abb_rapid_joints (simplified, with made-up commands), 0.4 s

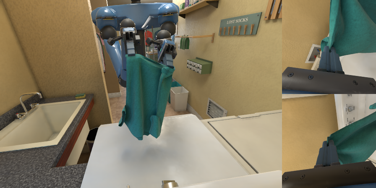R joints -23 33 134 -21 -108 -85, 582 -85 1415, 87 0 -49, -49 0 -87, 3. L joints -21 22 134 -11 -96 114, 582 66 1355, 86 -14 -48, -50 -25 -83, 4. Torso joints 844. Base. Camera 1113 -103 1478, -91 7 -40, 11 99 -7
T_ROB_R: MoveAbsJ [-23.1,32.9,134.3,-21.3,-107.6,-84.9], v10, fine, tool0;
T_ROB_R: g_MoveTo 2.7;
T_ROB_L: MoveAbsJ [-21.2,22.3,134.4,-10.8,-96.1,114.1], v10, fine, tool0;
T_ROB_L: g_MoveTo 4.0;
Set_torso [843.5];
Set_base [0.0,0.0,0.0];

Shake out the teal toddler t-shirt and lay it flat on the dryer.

T_ROB_R: MoveAbsJ [-24.7,35.0,134.7,-23.2,-107.6,-85.5], v60, fine, tool0;
T_ROB_R: g_MoveTo 3.0;
T_ROB_L: MoveAbsJ [-20.2,15.4,134.4,-4.9,-84.4,125.4], v80, fine, tool0;
T_ROB_L: g_MoveTo 0.0;
Set_base [-0.1,-0.1,0.0];
